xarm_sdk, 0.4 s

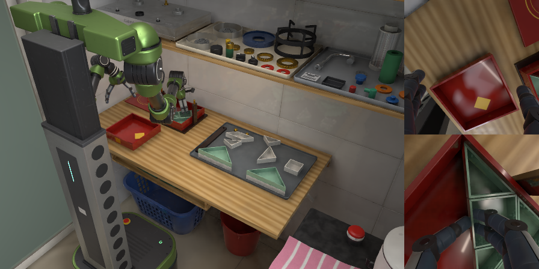R 611 16 44, -3 -26 -96, -70 -68 21, 0, tips 0 -9 145, 12 8 146, -12 7 147. L 361 255 177, 0 0 -100, 81 -58 0, 126, tips 0 75 145, 12 -74 147, -12 -74 147. Base. Camera -796 -1097 1183, 66 47 -59, 57 -82 -1
right.set_servo_cartesian([611.1, 16.4, 43.5, 168.0, -9.6, -43.8])
right.set_gripper_position(0)
right.move_thumb(0.0, -8.8, 144.8)
right.move_index(11.5, 8.1, 146.3)
right.move_middle(-11.5, 7.1, 146.9)
left.set_servo_cartesian([361.3, 255.5, 176.6, 180.0, 0.0, 54.3])
left.set_gripper_position(850)
left.move_thumb(0.0, 75.2, 145.4)
left.move_index(11.5, -74.1, 146.5)
left.move_middle(-11.5, -74.1, 146.5)
base.move(0.0, 0.0, 0.0)

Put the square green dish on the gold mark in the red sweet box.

right.set_servo_cartesian([611.1, 16.4, 43.3, 168.0, -9.7, -43.8])
right.set_gripper_position(102)
right.move_thumb(0.0, -17.2, 144.8)
right.move_index(11.5, 15.2, 146.2)
right.move_middle(-11.5, 16.2, 147.0)
left.set_servo_cartesian([361.4, 255.5, 176.5, 180.0, -0.1, 54.3])
